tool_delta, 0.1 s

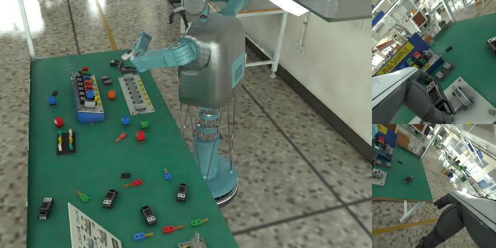R -20 917 2357, 0 100 0, -89 0 45, 96, tips 15 -12 123, 21 106 124, 4 106 125. L -322 1104 2071, 0 100 0, 95 0 31, 82, tips 15 1 124, 21 -95 125, 5 -96 125. Base. Camera 1993, 2 59 81, 100 -3 0

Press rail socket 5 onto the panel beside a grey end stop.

R500500500t500500500i500500500 L501502527500500500485t500475500i499517501m500509500 B500500500
